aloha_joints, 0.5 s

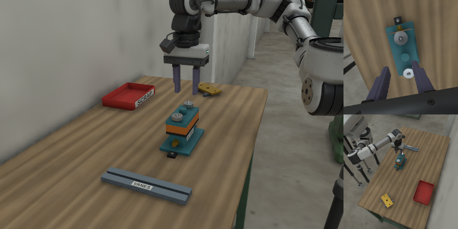R joints 72 113 -69 125 -60 93 148, 586 -12 1050, 0 0 -100, 100 0 0, 40. Torso joints 610. Base. Camera 347 662 1316, 35 -83 -43, -92 -38 -2
[1.256, 1.964, -1.210, 2.190, -1.042, 1.615, 2.589, 0.37, 0.610, 0.000, 0.000, 0.000]

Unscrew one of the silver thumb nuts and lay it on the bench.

[1.337, 1.915, -1.263, 2.158, -1.115, 1.623, 2.500, 0.37, 0.610, 0.000, 0.000, 0.000]
